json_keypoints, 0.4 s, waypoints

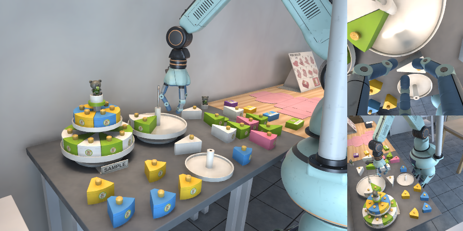R 432 182 150, 0 0 -100, -76 -65 0, 30, tips 0 -23 147, 20 11 147, -20 11 146. Base. Camera -232 819 455, 68 -65 -34, -67 -74 5
{"arm": {"points": [431.6, 182.0, 270.1, 450.7, 198.0, 150.1, 412.8, 165.8, 150.1], "thumb": [0.0, -23.4, 146.9], "index": [19.6, 11.3, 146.8], "middle": [-19.6, 11.1, 146.1]}, "base": [0.0, 0.0, 0.000]}

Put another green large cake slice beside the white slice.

{"arm": {"points": [394.7, 26.3, 249.5, 417.3, 34.6, 129.4, 370.6, 18.1, 129.7], "index": [19.6, 11.1, 146.9], "middle": [-19.5, 10.7, 146.1]}, "base": [-0.1, 0.2, 0.000]}
